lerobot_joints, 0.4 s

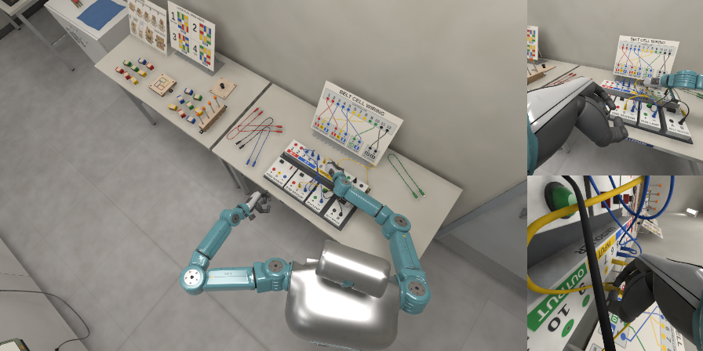R joints 70 1 -76 63 9 -52 0, 674 28 905, 66 -39 -64, 50 87 -1, 1, tips 17 35 106, 18 57 108, 6 45 63. L joints 67 112 -69 131 127 -27 18, 378 322 1063, 6 -70 -71, -100 -9 0, 9, tips 18 -30 106, 18 -64 107, 6 -44 74. Torso joints 299. Base. Camera -22 115 2387, 37 18 -91, 16 -98 -13
{"right_j1.pos": 70.0, "right_j2.pos": 1.0, "right_j3.pos": -76.0, "right_j4.pos": 63.3, "right_j5.pos": 9.3, "right_j6.pos": -51.8, "right_j7.pos": -0.1, "right_grip.pos": 1, "right_thumb_x.pos": 17.4, "right_thumb_y.pos": 35.0, "right_thumb_z.pos": 106.3, "right_index_x.pos": 18.4, "right_index_y.pos": 56.7, "right_index_z.pos": 108.1, "right_middle_x.pos": 6.4, "right_middle_y.pos": 45.0, "right_middle_z.pos": 62.8, "left_j1.pos": 66.8, "left_j2.pos": 112.1, "left_j3.pos": -68.8, "left_j4.pos": 131.1, "left_j5.pos": 126.6, "left_j6.pos": -26.6, "left_j7.pos": 18.3, "left_grip.pos": 9, "left_thumb_x.pos": 17.7, "left_thumb_y.pos": -30.0, "left_thumb_z.pos": 105.9, "left_index_x.pos": 17.7, "left_index_y.pos": -64.0, "left_index_z.pos": 107.4, "left_middle_x.pos": 6.3, "left_middle_y.pos": -43.9, "left_middle_z.pos": 74.3, "t1.pos": 299.1, "forward.pos": 0.0, "left.pos": 0.0, "turn_left.pos": 0.0}

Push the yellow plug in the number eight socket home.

{"right_j1.pos": 68.2, "right_j2.pos": 1.1, "right_j3.pos": -76.3, "right_j4.pos": 66.0, "right_j5.pos": 1.8, "right_j6.pos": -53.9, "right_j7.pos": 5.2, "right_grip.pos": 0, "right_thumb_x.pos": 18.4, "right_thumb_y.pos": 40.2, "right_thumb_z.pos": 103.5, "right_index_x.pos": 19.3, "right_index_y.pos": 51.6, "right_index_z.pos": 105.0, "right_middle_x.pos": 6.6, "right_middle_y.pos": 45.0, "right_middle_z.pos": 63.6, "left_j1.pos": 66.8, "left_j2.pos": 112.0, "left_j3.pos": -68.8, "left_j4.pos": 131.1, "left_j5.pos": 126.6, "left_j6.pos": -26.6, "left_j7.pos": 18.3, "left_grip.pos": 9, "left_thumb_x.pos": 17.8, "left_thumb_y.pos": -29.8, "left_thumb_z.pos": 106.0, "left_index_x.pos": 17.7, "left_index_y.pos": -63.9, "left_index_z.pos": 107.4, "left_middle_x.pos": 6.3, "left_middle_y.pos": -44.0, "left_middle_z.pos": 74.5, "t1.pos": 299.1, "forward.pos": 0.0, "left.pos": 0.1, "turn_left.pos": 0.0}
